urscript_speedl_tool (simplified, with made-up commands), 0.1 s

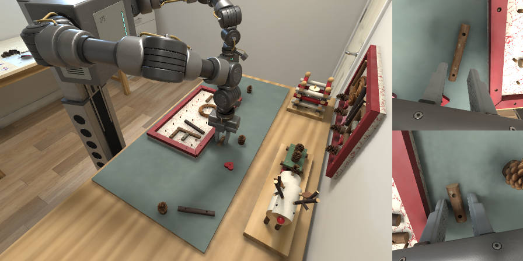R 103 603 604, -1 100 0, 91 1 -42, 29. L 156 538 995, 0 100 0, -78 0 -63, 29. Base. Camera 630, 0 68 74, 100 0 0

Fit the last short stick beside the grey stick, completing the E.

right: speedl(in_tool([0.003, 0.000, 0.004, 0.00, 0.00, 0.00]), a=5)
right: rq_move(255)
left: speedl(in_tool([0.000, 0.000, 0.000, 0.00, 0.00, 0.00]), a=5)
left: rq_move(187)
set_base([0.000, 0.000, 0.00])
